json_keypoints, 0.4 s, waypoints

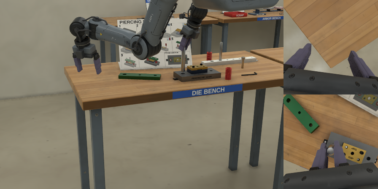R 496 -187 166, 40 10 -91, 24 -97 0, 19. L 558 317 116, 11 -22 -97, -88 -48 1, 94. Base. Camera -956 1050 566, 78 -53 -32, -56 -83 -1
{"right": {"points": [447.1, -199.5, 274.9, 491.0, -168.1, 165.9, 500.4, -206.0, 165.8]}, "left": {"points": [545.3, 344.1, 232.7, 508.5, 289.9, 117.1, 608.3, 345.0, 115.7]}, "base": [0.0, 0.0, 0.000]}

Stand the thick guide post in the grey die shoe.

{"right": {"points": [445.6, -200.0, 266.1, 491.8, -177.8, 157.2, 496.7, -197.2, 157.1]}, "left": {"points": [545.3, 344.2, 232.6, 508.5, 289.9, 117.1, 608.3, 345.0, 115.7]}, "base": [0.0, 0.1, 0.000]}
